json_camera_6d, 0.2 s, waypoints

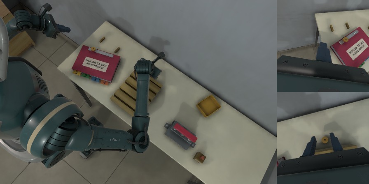R 76 -122 998, 25 -9 96, 80 59 -15, 42. L -360 -316 966, 58 -6 81, 47 84 -27, 0. Base. Camera 1755, 6 -33 -94
{"right": {"position": [0.076, -0.122, 0.998], "rotation": [0.550, -0.806, -0.221, 0.797, 0.585, -0.152], "gripper": 0.042}, "left": {"position": [-0.360, -0.316, 0.966], "rotation": [0.666, -0.541, -0.513, 0.473, 0.839, -0.269], "gripper": 0.000}, "base": [0.000, 0.000, 0.000]}

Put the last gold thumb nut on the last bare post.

{"right": {"position": [0.076, -0.114, 1.016], "rotation": [0.549, -0.806, -0.221, 0.797, 0.585, -0.151], "gripper": 0.042}, "left": {"position": [-0.360, -0.316, 0.966], "rotation": [0.666, -0.541, -0.513, 0.473, 0.839, -0.269], "gripper": 0.000}, "base": [0.000, 0.000, 0.000]}
